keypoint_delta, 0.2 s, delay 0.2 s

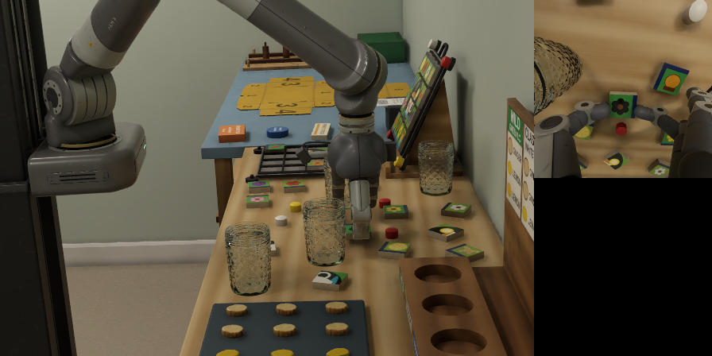R 128 543 1440, 0 100 5, 3 -5 100, 36, tips 0 -31 158, 30 109 169, 0 28 160, -30 112 167. Base. Camera 563, -2 30 96, 100 6 0

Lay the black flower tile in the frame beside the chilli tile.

R481460510508499516489500484t500511495i500490505m500484493r500492505 B500500500
